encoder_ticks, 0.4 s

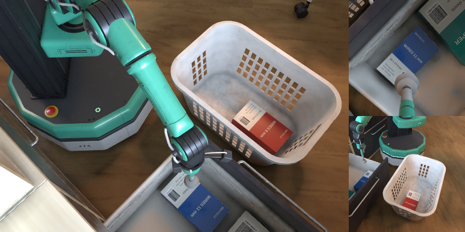R joints 56 51 16 53 0 55 -60, 398 -491 343, 5 -7 -100, 8 -99 7, 40. Torso joints 174. Camera 346 -731 1302, 1 43 -90, 100 -3 -1
2680,2631,2231,2648,2052,2673,1362,40,174

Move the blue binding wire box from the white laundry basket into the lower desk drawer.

done
